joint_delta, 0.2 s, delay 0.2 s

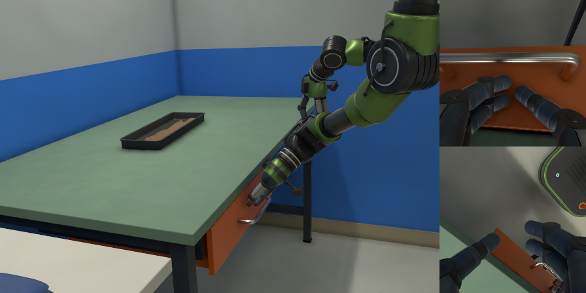R joints 0 -27 118 -30 -58 -130, 354 -266 882, 7 0 -100, -76 64 -6, 28, tips 0 -23 145, 12 22 147, -12 22 147. L joints -46 1 60 -57 -71 -16, 458 24 738, 61 -14 -78, 20 98 -2, 3, tips 0 11 146, 12 -10 147, -12 -9 146. Torso joints 743. Base. Camera 136 1033 1204, 36 -89 -28, -93 -36 -5

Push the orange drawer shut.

R500500500500500500501t500500500i500500500m500500500 L505507491498504498501t500500500i500500500m500499501 B500500500
